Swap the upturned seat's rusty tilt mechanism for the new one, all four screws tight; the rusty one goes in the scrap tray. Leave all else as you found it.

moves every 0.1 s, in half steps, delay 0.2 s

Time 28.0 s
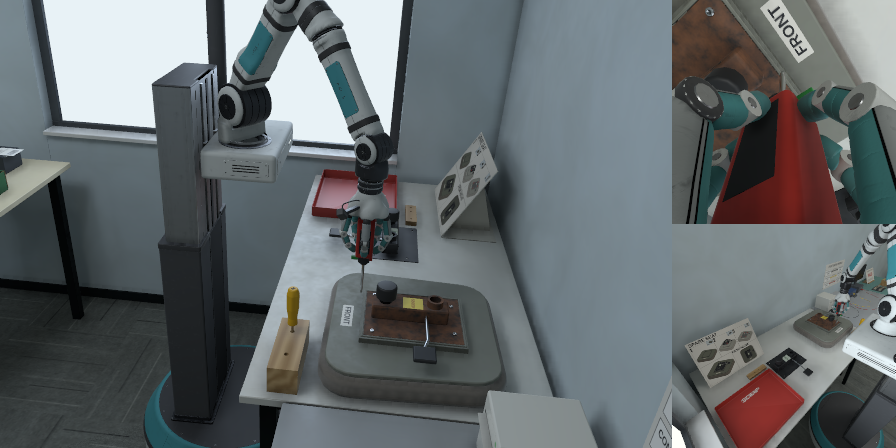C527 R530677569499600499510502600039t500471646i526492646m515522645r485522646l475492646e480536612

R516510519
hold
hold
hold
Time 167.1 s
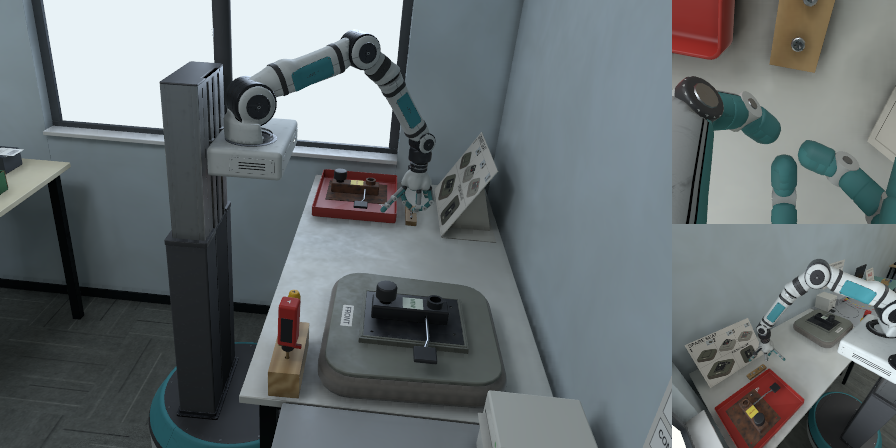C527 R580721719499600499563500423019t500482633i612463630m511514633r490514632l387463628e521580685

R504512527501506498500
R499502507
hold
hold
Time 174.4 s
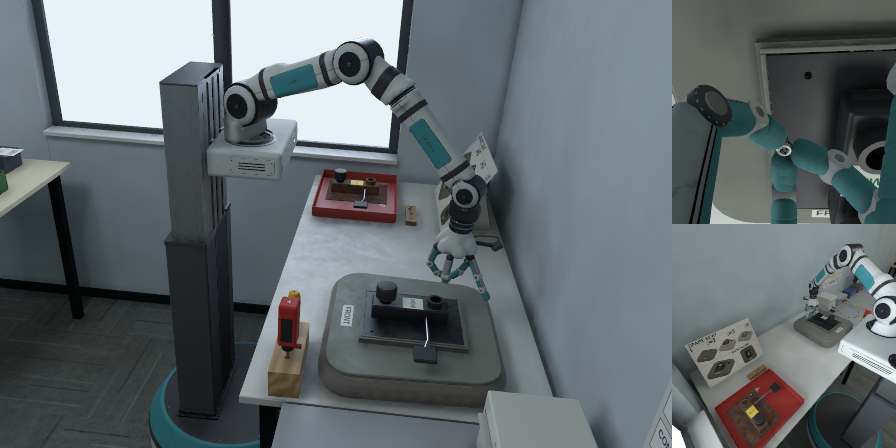C527 R584701570495600504411497455008t500488633i606466635m507510632r493510633l394466635e517573608

R500520395497522500500
R500526401497520500500
R500532426497514500500
R499534457498510499500
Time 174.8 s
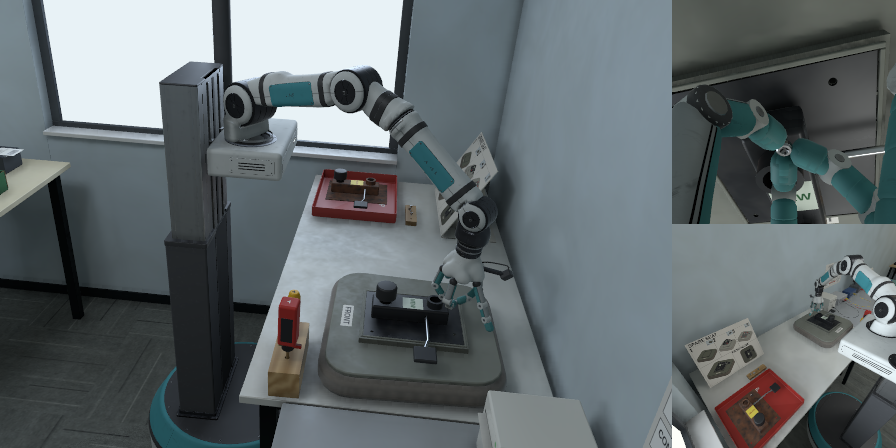C527 R584705547494600504404496472008t500488633i606466635m507510632r493510633l394466635e517587597

R499520483
hold
hold
hold
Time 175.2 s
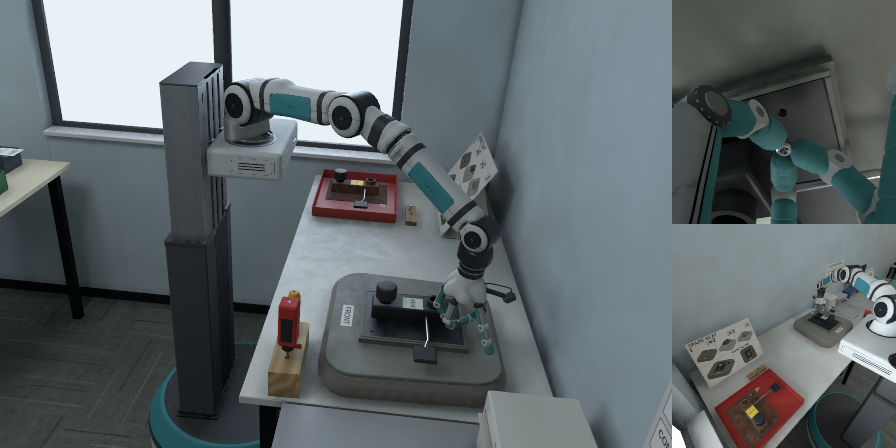C527 R584711538495600505403496478008t500488633i606466635m507510632r493510633l394466635e516600592

hold
hold
R499498504
hold
R499498504
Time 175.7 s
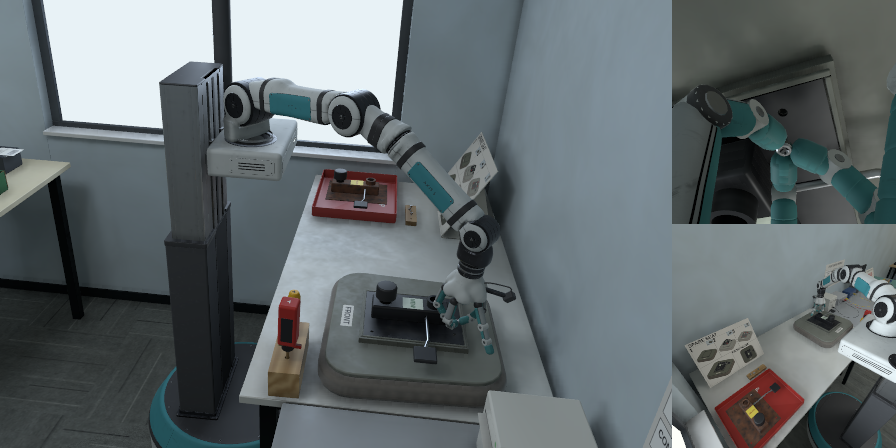C527 R584710538495600504403496478008t500488633i606466635m507510632r493510633l394466635e516600592

hold
hold
hold
R498512499
R498526499
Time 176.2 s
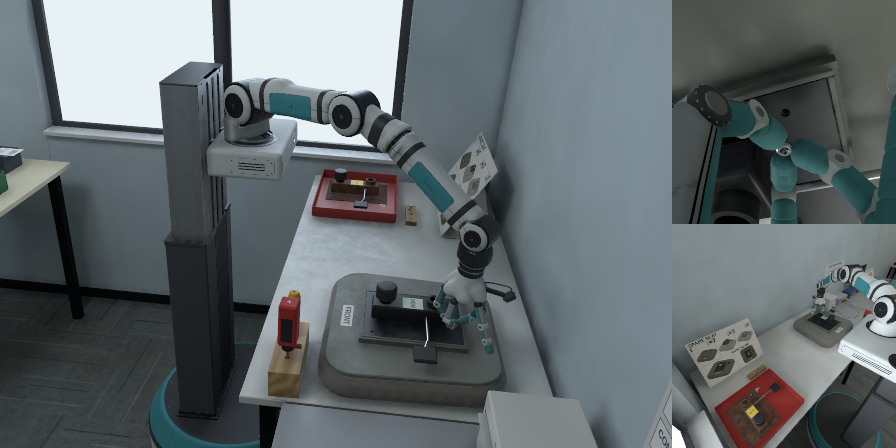C527 R584711539495600504403496478008t500488633i606466635m507510632r493510633l394466635e516600592

R497530500
R499520502
R497514503
R499508502
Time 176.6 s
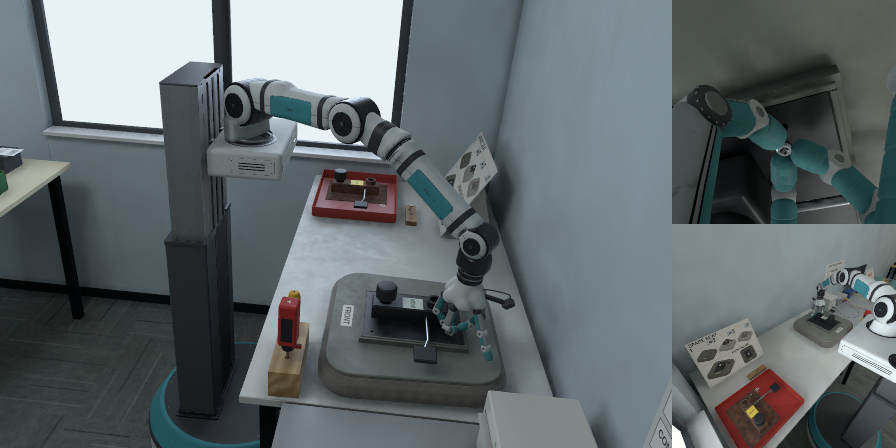C527 R584716539495600504403496478008t500488633i606466635m507510632r493510633l394466635e517604592

R499506502
R496504502
hold
R497498503
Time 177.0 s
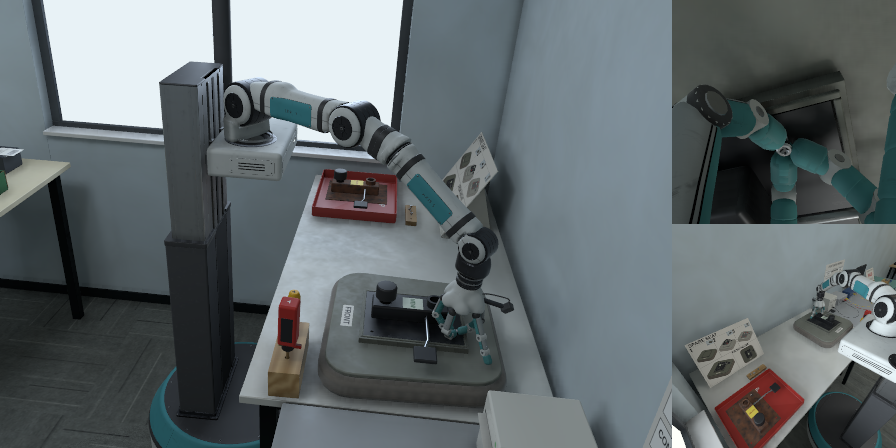C527 R584718539495600504403496478008t500488633i606466635m507510632r493510633l394466635e517606591

Rm499500500
hold
hold
R497500503
R497502503
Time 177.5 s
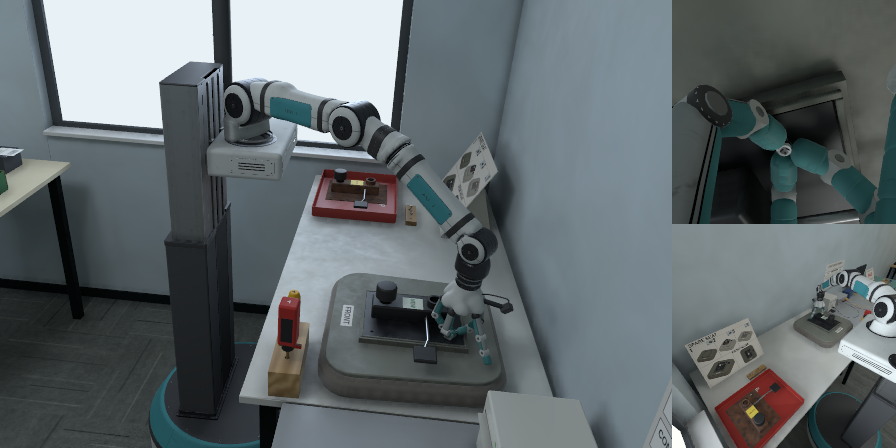C527 R584718539495600504403496478008t500488633i606466635m507510633r493510633l394466635e517606592

hold
hold
Ri502499498m500500499l498499498
Rt500501500i501500499m500500499l499500499
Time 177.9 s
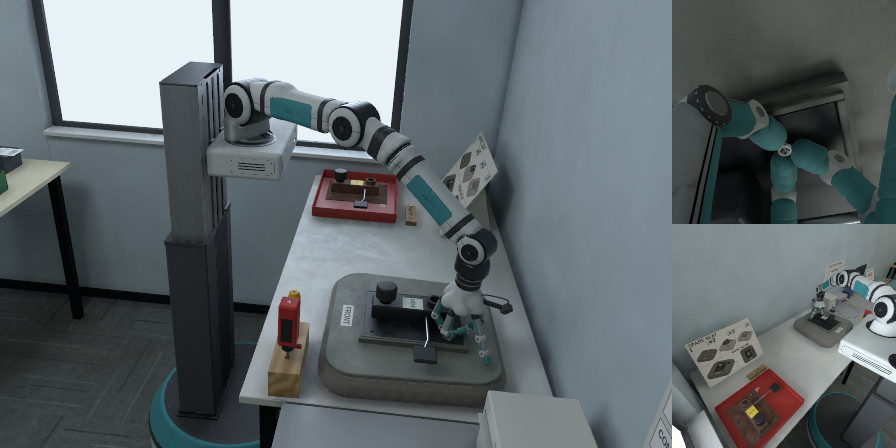C527 R584719539495600504403496478008t500488632i606466635m507510633r493510633l394466635e517607592

Rt500499500i501500500m500501500r500501500l499500500
Ri501500499r499501500l499500499
Rt500498500m501501500r499501500
Rt500498500m501501500r499501500
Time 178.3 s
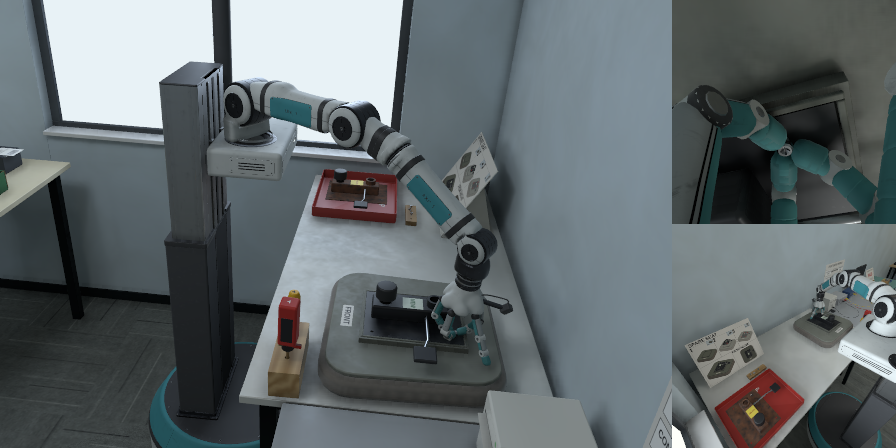C527 R584719539495600504403496478009t500488632i605466636m508511632r493510633l395466636e517607592

Rt500496500m502503500r498503500
Rt500496500m502503500
hold
hold
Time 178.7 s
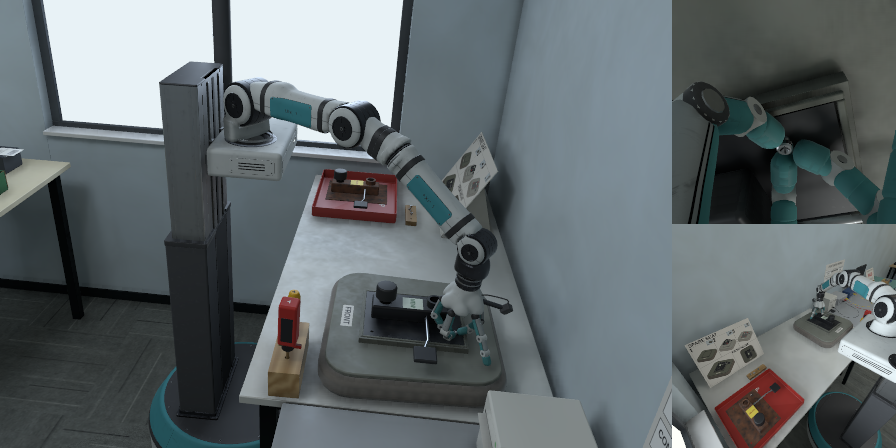C527 R584719539495600504403496478013t500486632i606466635m509512633r491512633l394466635e517607592

Rr499501500
R497492500
R497488500
R499482502t500499500i502499499l498499499
R499476504i505498496l495498496
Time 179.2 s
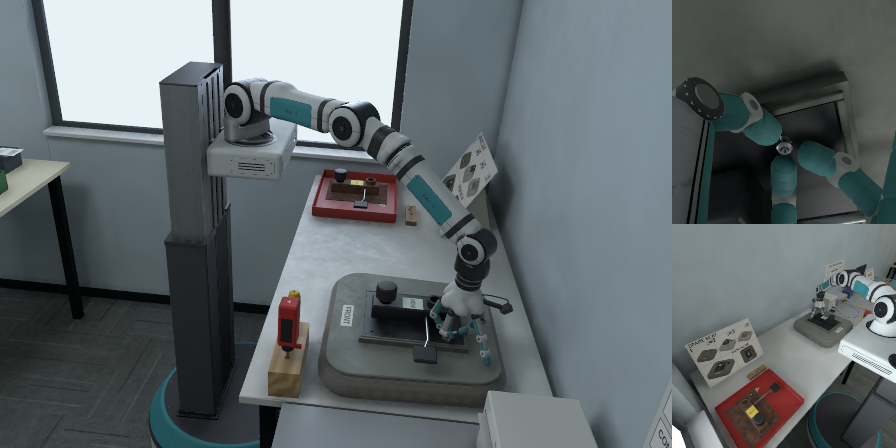C527 R584719539495600504403496478019t500483632i606466635m510515633r490514633l394466635e517606591

R498458509500498500500i505498496l495498495
R497440519500494500500i504499496l496499496
R497430547500488500500
R496434578500482500500i502499498l498499498
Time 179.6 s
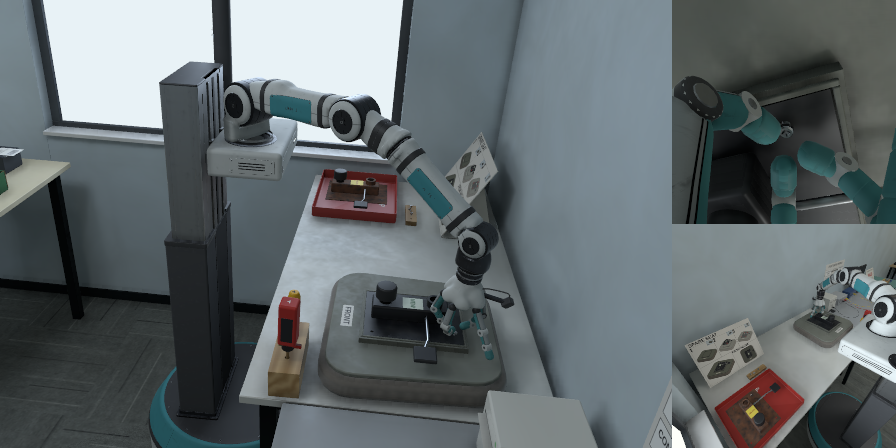C527 R584714539495600504403496477019t500482632i610464632m510515633r489514633l390464631e517601592

R498448601500478500500i504499496l498499498
R499462609501476498500i504499496
R498476614501476498500i503499497l496499496
R497486615501474498500i504499496
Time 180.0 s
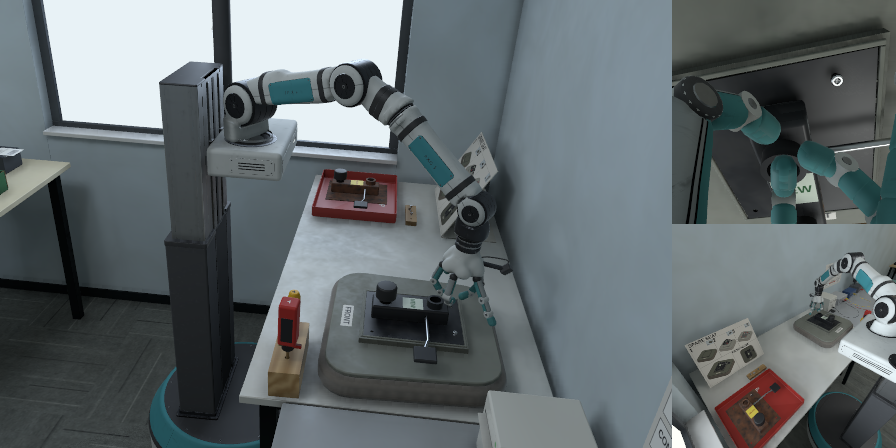C527 R584701554495600503406496466020t500482632i610464632m510515633r489514633l392465633e516581600

R497492615501472498500i504499496
R497496615501470498500i503499497
R497500615503470500500
R497502615503468500500
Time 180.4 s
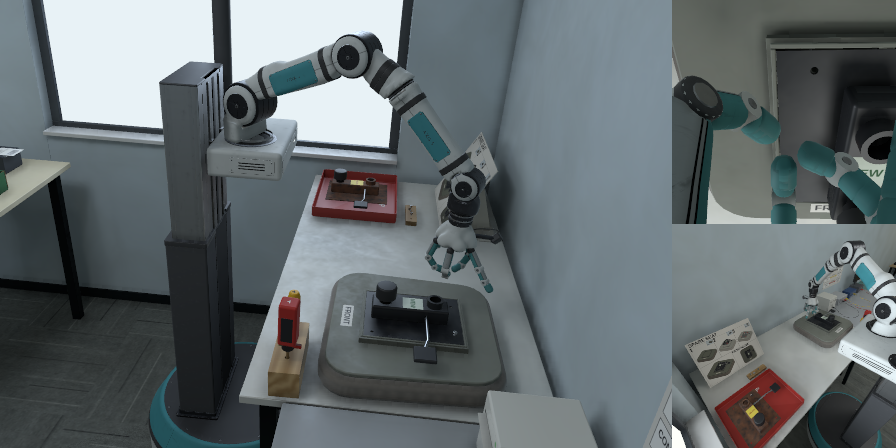C527 R584697578496600502415498448020t500482632i611464631m510515633r489514633l392465633e516568612

R498504614501468498500
R498508614501466498500
R498510614501466498500
R497510615501466498500
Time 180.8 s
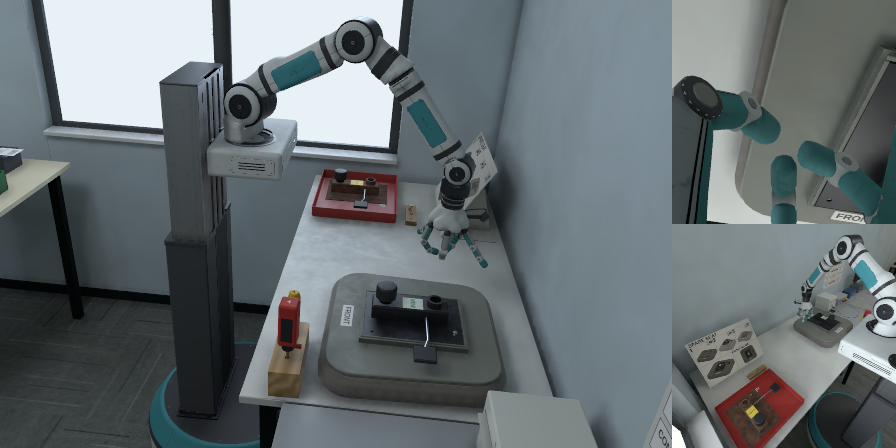C527 R583698603496600502429499430020t500482632i611464631m510515633r489514633l392465633e518562624

R495512614501464498500
R496512612503464497500
R498514611503464497500
R499516612501464498500
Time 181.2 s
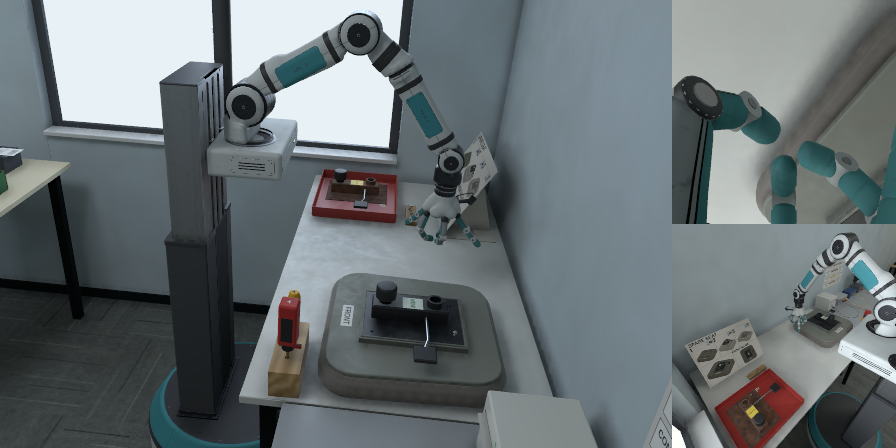C527 R583701628497600501450499414020t500482632i611464631m510515633r489514633l392465633e519561636

R496518612501464498500
R496518612501466498500
R496518610501466498500
R498520611501466498500
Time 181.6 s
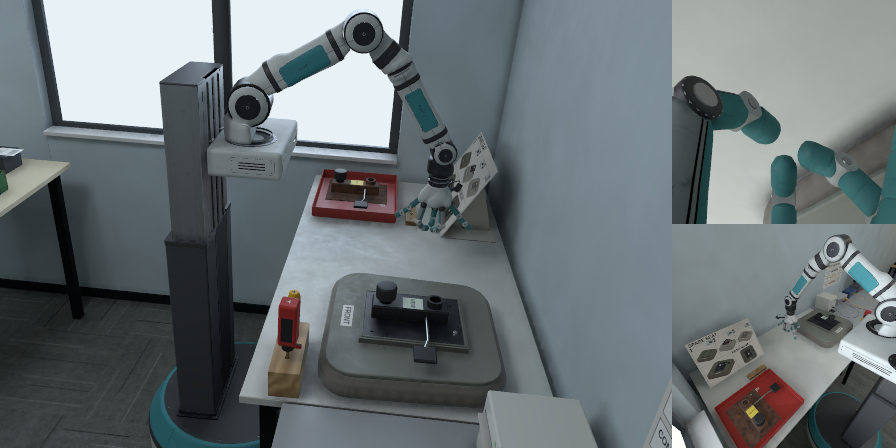C527 R583705652498600501475500403020t500482632i611464631m510515633r489514633l392465633e521562649

R498520611501466498500
R496522610501468498500
R498520611501470498500
R496522610501470498500
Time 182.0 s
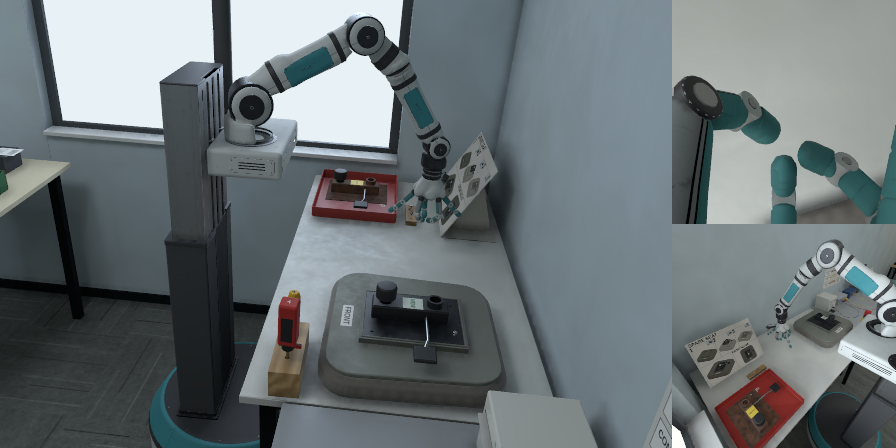C527 R583709677498600500500500400020t500482632i611464631m510515633r489514633l392465633e522566663

R496524610501472498500
R496524610501472498500
R498524611503474500500
R497526608503476500500
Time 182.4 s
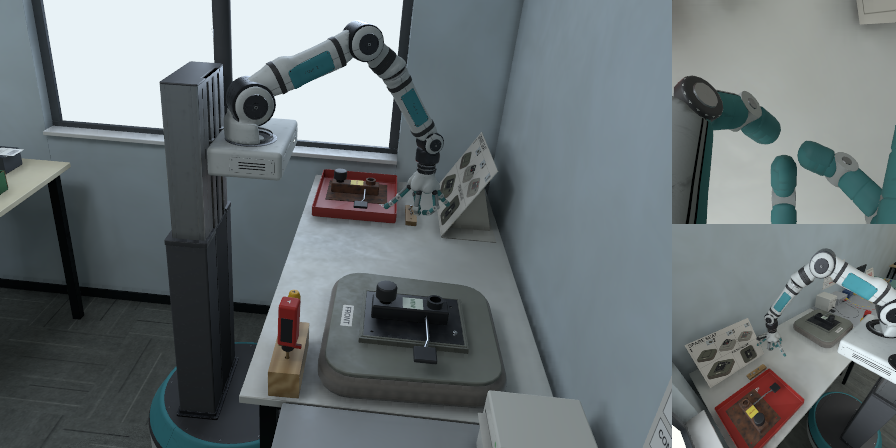C527 R582715701499600499522500402020t500482632i611464631m510515633r489514633l392465633e522574676

R499528607501480498500
R497530602501482498500
R495528583501486498500
R496522557501490498500
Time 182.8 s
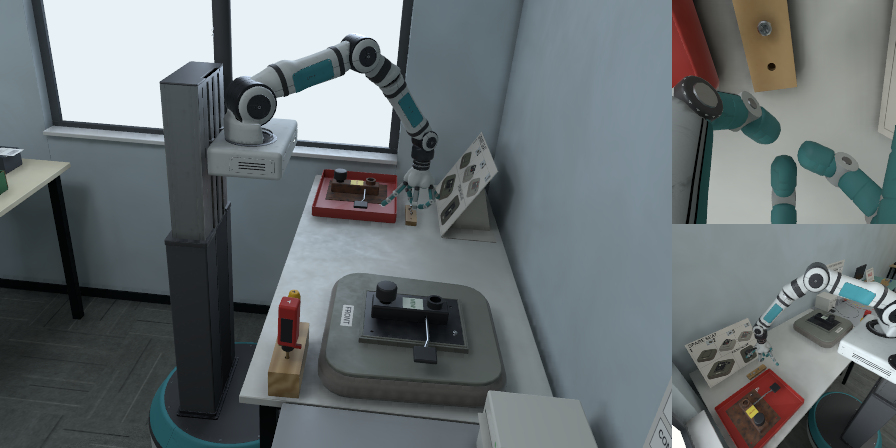C527 R582721724499600499539500408020t500482632i611464631m510515633r489514633l392465633e521585689

R499510528
hold
hold
hold
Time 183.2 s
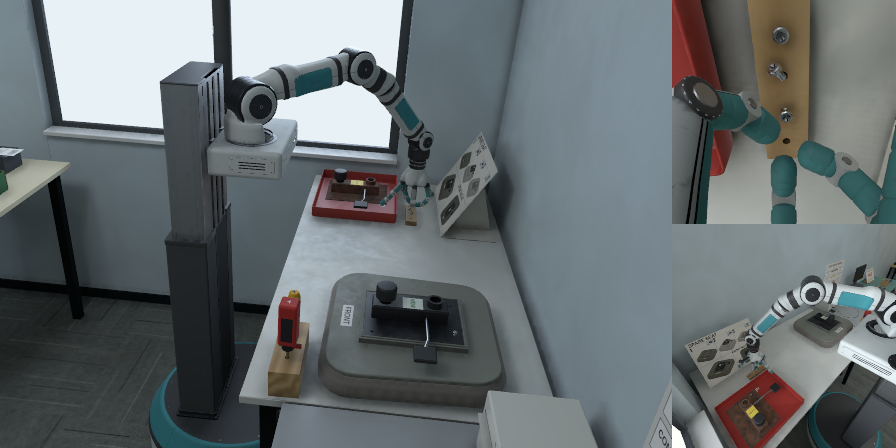C527 R582726738499600499546500411020t500482632i611464631m510515633r489514633l392465633e519594695

R497498497
hold
R497510497
R498530496
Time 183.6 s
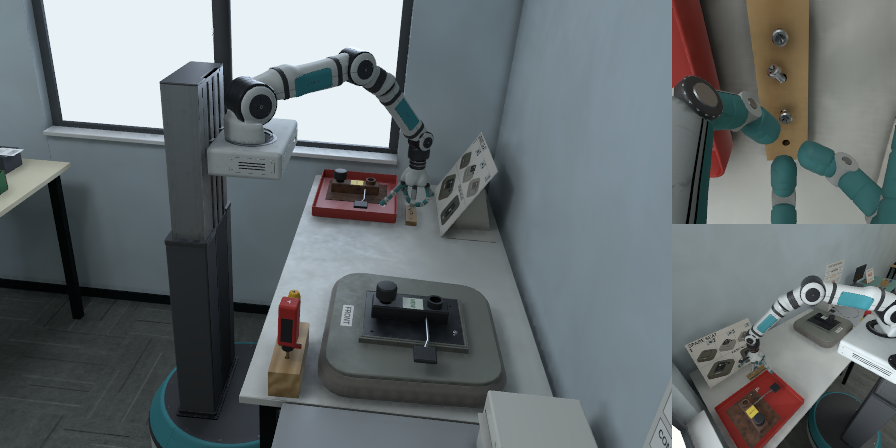C527 R582726738500600500546500411020t500482632i611464631m510515633r489514633l392465633e519594695

R498540496
R500536497
R497526497
R497516497
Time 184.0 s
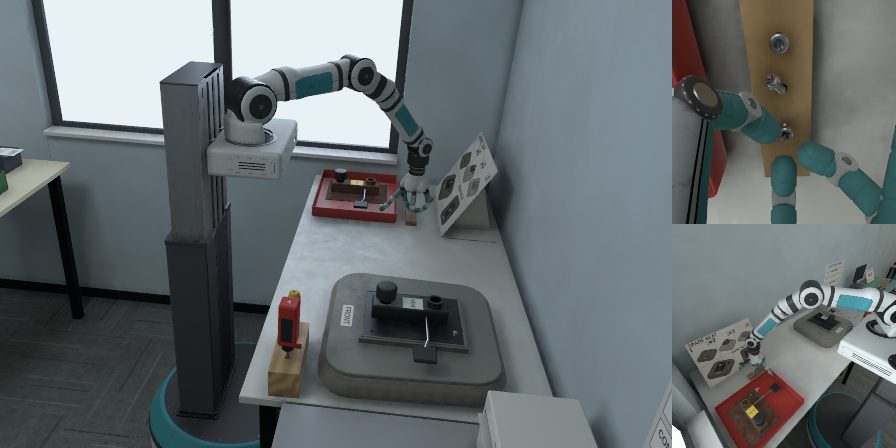C527 R582732738499600500546500411020t500482632i611464631m510515633r489514633l392465633e520599696

R498508499
hold
hold
Rt500501500i501499498m500499500r501499500
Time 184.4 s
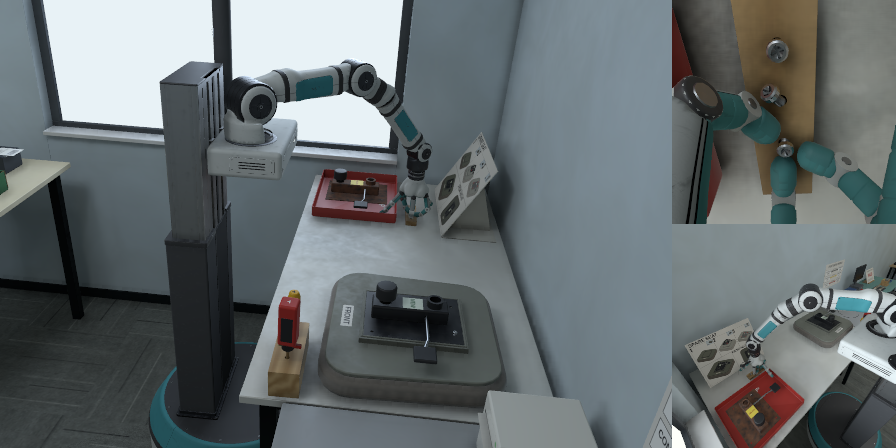C527 R582736738500600500546500411019t500482632i611464631m510514632r489514632l392465633e521603696

Rt500504500m498496500r503497500
hold
Rt500504501m498496501r503497501
R497500497t500504501m498496501r503496501
Rt500504500i504499496m497496500
Rt500500499m498498500r500499500
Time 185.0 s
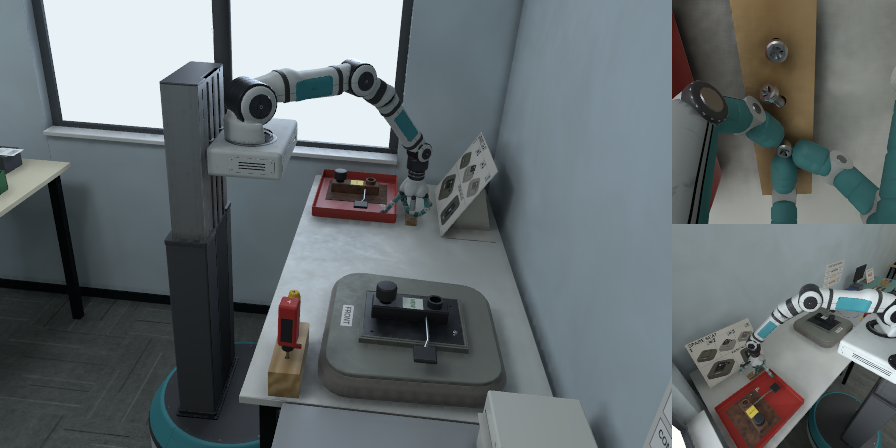C527 R582736738500600500546500411011t500486632i609464633m508511632r492511632l392465633e521603696

Rt500501498i503499497m499499498r501499498l497499497
Ri502500498l498499498
Rt500502499i501500499m500500499l499499499
hold
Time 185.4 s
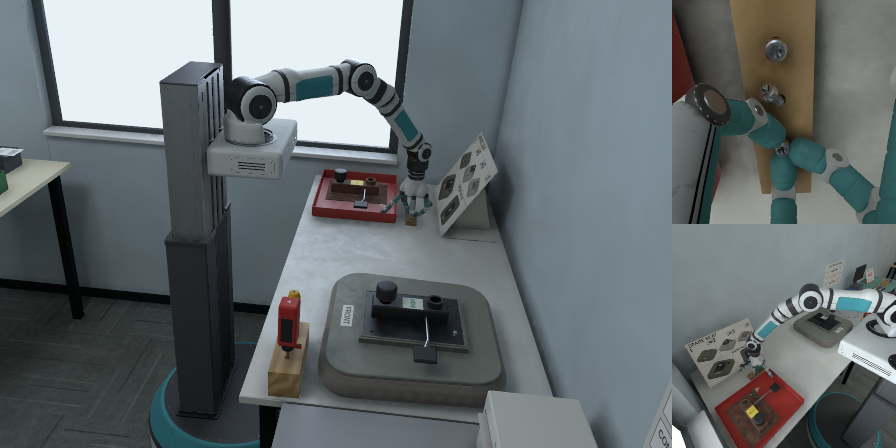C527 R582736738500600500546500411008t500487633i609464633m507509633r493509633l392465633e521603696

hold
R497498497
R497496497
R498494499
R498490499i502499498r500499500l499500499
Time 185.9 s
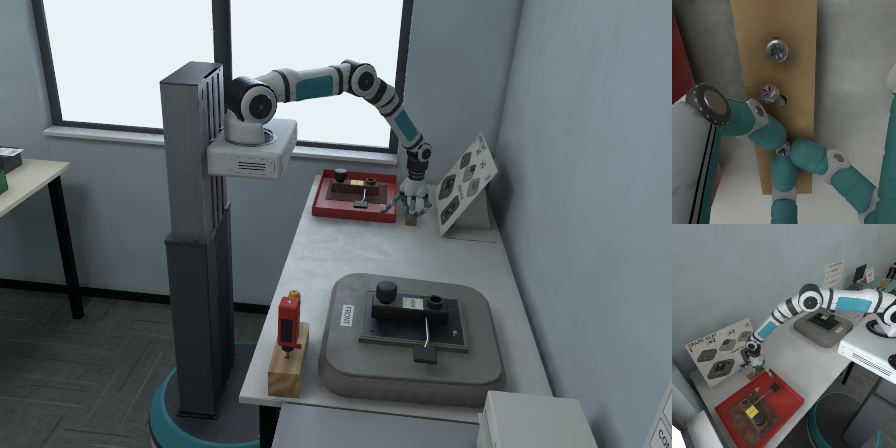C527 R582736738500600500546500411008t500488632i606465635m507509632r493510632l392465634e521603696

R498488499
R498486499
R497484497
R498480496
